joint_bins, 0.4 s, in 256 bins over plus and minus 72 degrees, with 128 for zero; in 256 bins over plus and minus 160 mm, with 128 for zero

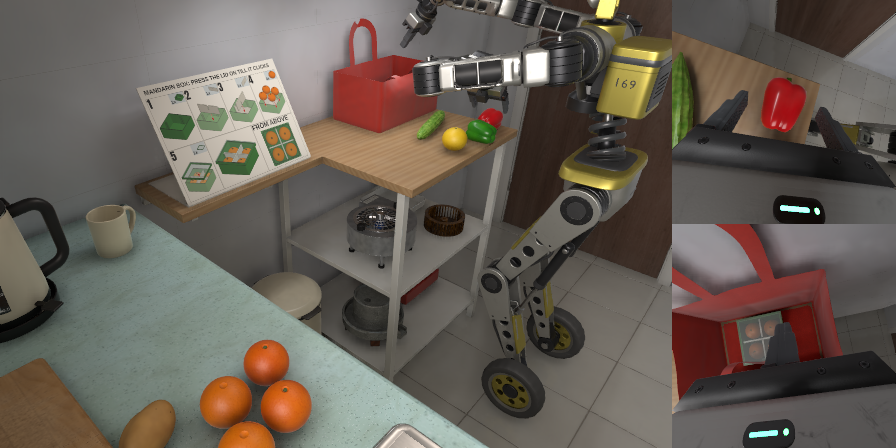R joints 96 9 -82 47 -114 73 40, 698 -86 278, 57 -1 -82, -1 -100 0, 0. L joints 77 25 -92 116 -111 50 11, 345 -90 128, 7 -63 -78, -99 -11 0, 95. Torso joints 412. Base. Camera -357 1428 632, 58 -63 -51, -74 -67 0

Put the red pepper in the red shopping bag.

128 128 128 128 128 128 128 2 119 122 123 120 118 123 128 220 128 128 128 128
